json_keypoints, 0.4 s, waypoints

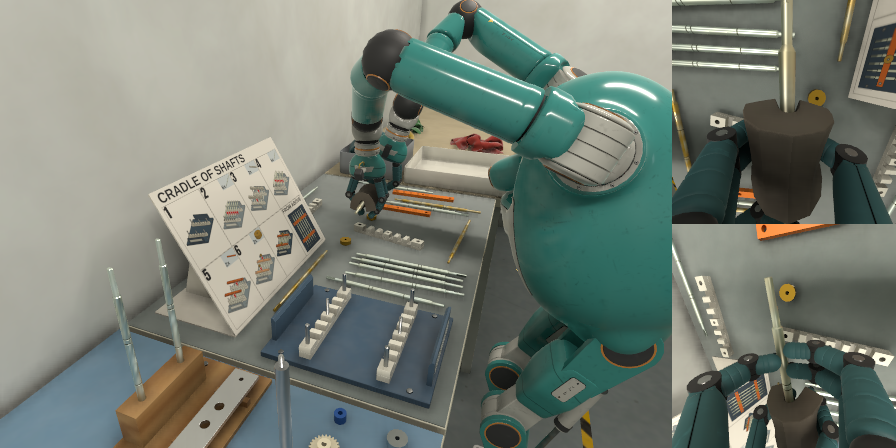R 481 -100 125, 30 5 -95, -95 2 -30, 2, tips 0 -11 128, 12 7 130, -12 9 130. L 470 -5 100, -5 1 -100, 100 0 -5, 13, tips 0 17 146, 12 -13 147, -12 -13 147. Base. Camera 164 975 554, 33 -84 -43, -93 -38 1
{"right": {"points": [445.8, -105.9, 239.5, 492.1, -100.7, 128.3, 470.6, -100.2, 121.7], "thumb": [0.0, -11.3, 128.4], "index": [11.5, 7.3, 130.0], "middle": [-11.5, 9.3, 130.1]}, "left": {"points": [476.1, -5.6, 219.8, 486.3, -4.7, 99.1, 453.4, -4.7, 100.8], "thumb": [0.0, 17.0, 145.7], "index": [11.5, -13.1, 147.0], "middle": [-11.5, -12.9, 147.1]}, "base": [0.0, 0.0, 0.000]}

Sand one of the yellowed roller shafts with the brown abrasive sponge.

{"right": {"points": [465.7, -107.2, 243.3, 491.7, -102.2, 125.9, 471.9, -101.5, 123.2], "thumb": [0.0, 4.6, 116.5], "index": [11.5, -5.3, 122.7], "middle": [-11.5, -8.2, 117.2]}, "left": {"points": [461.4, 74.6, 218.9, 484.5, 74.6, 100.8, 464.6, 74.6, 98.5], "thumb": [0.0, 13.1, 145.1], "index": [11.5, -12.1, 146.0], "middle": [-11.5, -10.5, 146.2]}, "base": [0.0, 0.1, 0.000]}
